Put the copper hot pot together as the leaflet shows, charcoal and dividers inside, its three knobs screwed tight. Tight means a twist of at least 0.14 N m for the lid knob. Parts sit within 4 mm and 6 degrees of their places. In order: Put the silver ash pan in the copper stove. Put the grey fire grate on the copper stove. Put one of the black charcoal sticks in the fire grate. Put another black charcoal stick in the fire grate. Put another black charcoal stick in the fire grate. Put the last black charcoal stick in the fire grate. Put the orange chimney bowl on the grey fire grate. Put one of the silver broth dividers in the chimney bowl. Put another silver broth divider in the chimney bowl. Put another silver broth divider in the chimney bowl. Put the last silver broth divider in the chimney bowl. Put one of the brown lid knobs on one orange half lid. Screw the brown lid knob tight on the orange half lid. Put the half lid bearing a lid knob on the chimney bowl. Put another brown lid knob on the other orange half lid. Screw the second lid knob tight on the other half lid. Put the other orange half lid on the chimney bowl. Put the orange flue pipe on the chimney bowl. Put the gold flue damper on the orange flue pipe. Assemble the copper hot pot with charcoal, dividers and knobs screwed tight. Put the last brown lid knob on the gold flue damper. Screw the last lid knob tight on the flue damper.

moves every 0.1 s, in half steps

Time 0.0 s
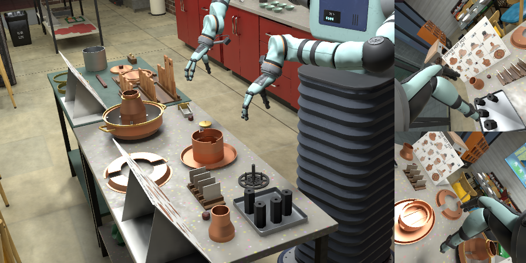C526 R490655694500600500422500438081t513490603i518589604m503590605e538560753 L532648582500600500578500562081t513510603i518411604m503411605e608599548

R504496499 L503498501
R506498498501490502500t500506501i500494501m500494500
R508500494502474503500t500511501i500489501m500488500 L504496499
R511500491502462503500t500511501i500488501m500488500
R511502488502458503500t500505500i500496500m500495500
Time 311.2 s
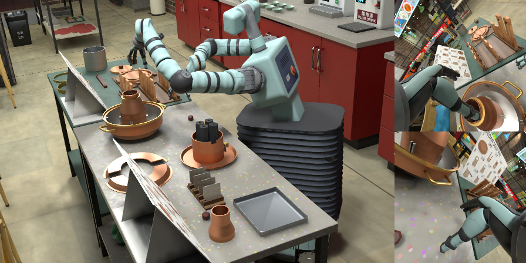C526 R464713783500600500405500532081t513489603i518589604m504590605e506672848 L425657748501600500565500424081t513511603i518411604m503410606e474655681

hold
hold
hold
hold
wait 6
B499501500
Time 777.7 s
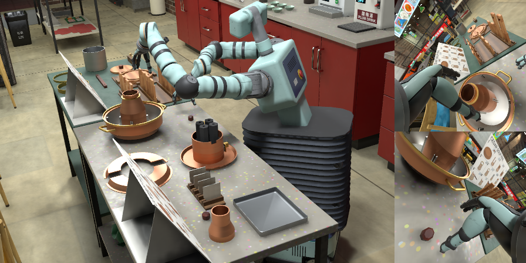C526 R469714770500600500405500532081t513489603i518589604m504590605e511672836 L431658734500600501565500424081t513511603i518411604m503410606e479655668

B523476498
B524476498
B517483499
hold
hold
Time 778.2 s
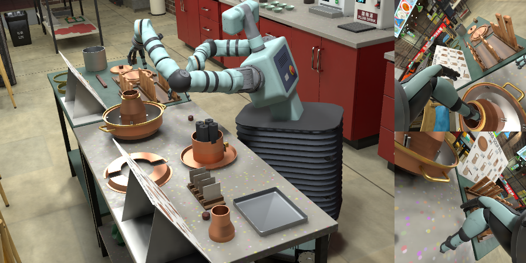C526 R463715786501600499406501533081t513489603i518589604m504590605e507672849 L424659751501600500564499423081t513511603i518411604m503410606e474655681

hold
hold
hold
hold
hold
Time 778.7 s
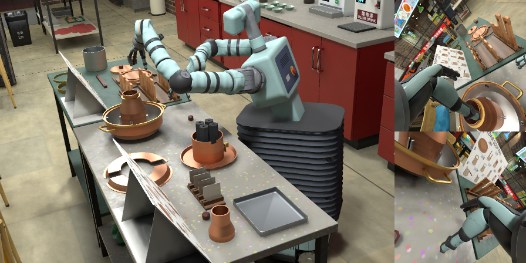C526 R464714784500600500405500533081t513489603i518589604m504590605e507672849 L425658749501600500564500423081t513511603i518411604m503410606e474655681

hold
hold
hold
hold
hold
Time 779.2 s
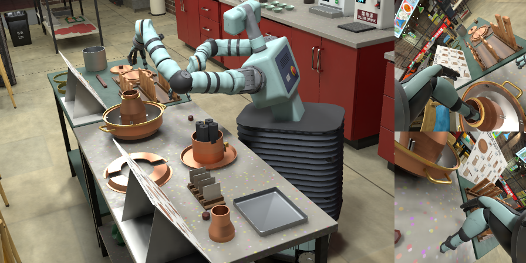C526 R464714784500600500405500533081t513489603i518589604m504590605e507672848 L425658749501600501564500423081t513511603i518411604m503410606e474655681

hold
hold
hold
hold
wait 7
B494506500
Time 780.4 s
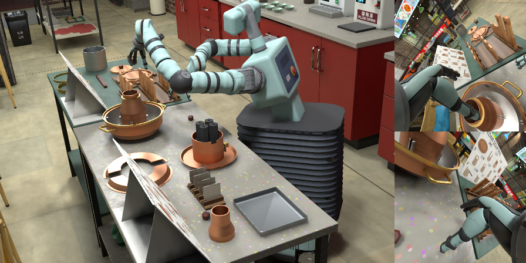C526 R464714784500600500405500533081t513489603i518589604m504590605e507672848 L425658749501600501564500423081t513511603i518411604m503410606e474655681

B484516501
B477524502
B475526503
B480521502
B491510501
